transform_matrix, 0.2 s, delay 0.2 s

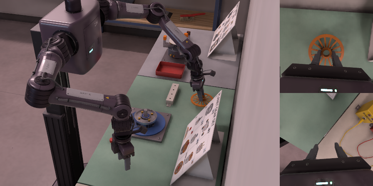R 423 -400 194, 0 0 -100, 71 -71 0, 56. L 617 315 62, 26 0 -97, -1 -100 0, 35. Base. Camera 829 -1369 1289, -26 77 -58, 95 31 -2
right matrix: 0.709 0.706 -0.001 0.423 0.706 -0.709 -0.001 -0.400 -0.001 0.000 -1.000 0.194; gripper: 0.056
left matrix: 0.966 -0.009 0.259 0.617 -0.009 -1.000 0.000 0.315 0.259 -0.002 -0.966 0.062; gripper: 0.035
base: 0.000 0.000 0.000

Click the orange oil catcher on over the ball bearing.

right matrix: 0.709 0.705 -0.001 0.422 0.705 -0.709 -0.001 -0.400 -0.001 0.001 -1.000 0.194
left matrix: 0.966 -0.031 0.256 0.550 -0.029 -1.000 -0.009 0.248 0.256 0.001 -0.967 0.094; gripper: 0.024
